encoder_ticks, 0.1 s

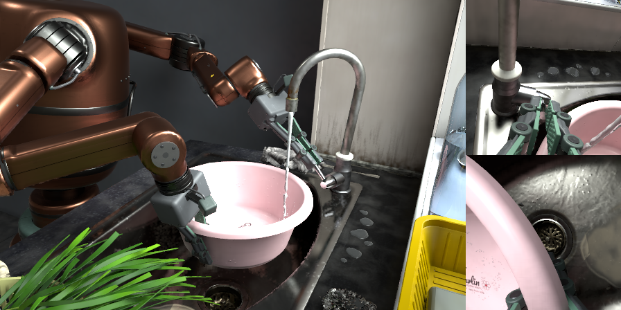R joints -39 54 41 133 73 -80 55, 314 -584 132, 31 9 -95, -71 -64 -29, 6. L joints 93 -7 -77 67 42 -39 -135, 583 -489 263, 34 -74 -57, -91 -41 -1, 10. Torso joints 271. Camera 156 -1244 646, 28 87 -40, 95 -30 1
1609,2659,2512,3561,2876,1142,2679,6,3101,1967,1173,2809,2529,1609,512,10,271

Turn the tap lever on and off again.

1608,2655,2516,3562,2880,1144,2676,0,3096,1972,1171,2821,2523,1607,515,0,271
